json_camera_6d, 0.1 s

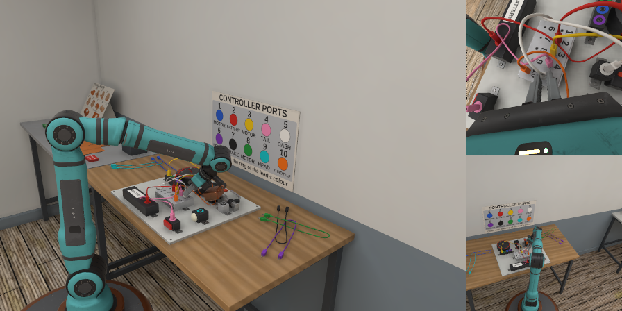R -191 153 1497, -63 62 46, 35 -31 89, 12. Base. Camera 725, 3 -94 -33
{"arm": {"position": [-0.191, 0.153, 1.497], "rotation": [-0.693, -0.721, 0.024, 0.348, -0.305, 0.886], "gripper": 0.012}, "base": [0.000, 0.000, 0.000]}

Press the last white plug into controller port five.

{"arm": {"position": [-0.191, 0.140, 1.492], "rotation": [-0.692, -0.722, 0.022, 0.347, -0.305, 0.887], "gripper": 0.000}, "base": [0.000, 0.000, 0.000]}
